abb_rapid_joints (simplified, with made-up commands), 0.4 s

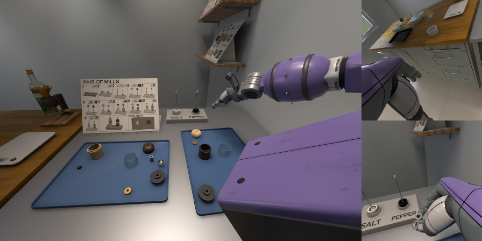R joints 71 122 -67 105 62 -24 109, 380 -648 1077, 63 12 -77, 23 -97 4, 3, tips 17 34 125, 16 59 125, 7 45 62, -10 43 55. L joints 13 66 65 113 81 -108 1, 327 498 1136, 0 0 -100, -100 0 0, 96, tips 15 12 123, 21 -106 124, 4 -106 125, -13 -107 122. Torso joints 436. Base. Head -52 31. Camera 140 -71 1342, 53 -67 -51, -78 -62 0
T_ROB_R: MoveAbsJ [70.6,122.4,-67.1,105.0,61.8,-23.8,109.4], v10, fine, tool0;
T_ROB_R: g_MoveTo 2.6;
T_ROB_R: Set_thumb [16.7,34.1,124.5];
T_ROB_R: Set_index [16.0,58.5,125.5];
T_ROB_R: Set_middle [6.6,44.9,62.3];
T_ROB_R: Set_ring [-10.3,43.1,55.4];
T_ROB_L: MoveAbsJ [12.7,66.3,65.5,112.7,80.8,-107.7,1.0], v10, fine, tool0;
T_ROB_L: g_MoveTo 96.0;
T_ROB_L: Set_thumb [15.0,12.0,123.1];
T_ROB_L: Set_index [21.1,-105.6,124.2];
T_ROB_L: Set_middle [4.0,-106.2,125.3];
T_ROB_L: Set_ring [-12.6,-106.9,121.5];
Set_torso [435.5];
Set_base [0.0,0.0,0.0];
Set_head [-51.5,30.9];

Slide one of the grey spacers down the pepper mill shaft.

T_ROB_R: MoveAbsJ [69.3,108.5,-51.8,95.4,53.2,-50.4,119.6], v200, fine, tool0;
T_ROB_R: g_MoveTo 0.0;
T_ROB_R: Set_thumb [17.4,43.7,121.6];
T_ROB_R: Set_index [17.2,50.2,122.7];
T_ROB_R: Set_middle [6.6,44.9,62.2];
T_ROB_R: Set_ring [-10.3,43.1,55.3];
T_ROB_L: MoveAbsJ [12.7,66.3,65.4,112.6,80.8,-107.7,1.0], v10, fine, tool0;
Set_base [0.1,0.0,0.0];
